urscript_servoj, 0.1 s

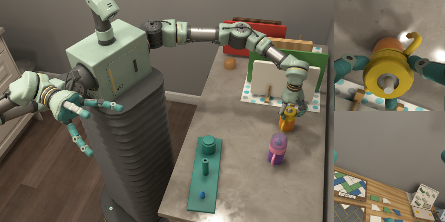R joints 16 103 29 133 -124 61 -59, 437 -347 597, 98 16 -14, 18 -98 12, 142, tips 0 -82 147, 71 41 147, -71 41 147. L joints 86 45 -100 51 -111 92 -120, 598 453 98, 2 0 -100, -14 -99 0, 59, tips 0 35 145, 31 -21 145, -36 -18 145. Torso joints 488. Base. Camera 1033 -629 1259, -53 46 -71, 72 69 -9
servoj([0.2866, 1.7892, 0.5063, 2.3267, -2.1616, 1.0666, -1.0296]) # right
rq_move(0) # right
set_thumb([0.000, -0.082, 0.147]) # right
set_index([0.071, 0.041, 0.147]) # right
set_middle([-0.071, 0.041, 0.147]) # right
servoj([1.4977, 0.7796, -1.7473, 0.8835, -1.9429, 1.6048, -2.0916]) # left
rq_move(149) # left
set_thumb([0.000, 0.035, 0.145]) # left
set_index([0.031, -0.021, 0.145]) # left
set_middle([-0.036, -0.018, 0.145]) # left
set_torso([0.488])
set_base([0.000, 0.000, 0.0000])

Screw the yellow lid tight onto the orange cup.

servoj([0.2738, 1.8022, 0.5105, 2.3257, -2.1642, 1.0558, -1.0142]) # right
servoj([1.4727, 0.7752, -1.7582, 0.8625, -1.9126, 1.5752, -2.3347]) # left
rq_move(176) # left
set_thumb([0.000, 0.010, 0.136]) # left
set_index([-0.001, 0.000, 0.130]) # left
set_middle([0.001, 0.000, 0.130]) # left
set_base([0.000, 0.000, 0.0005])
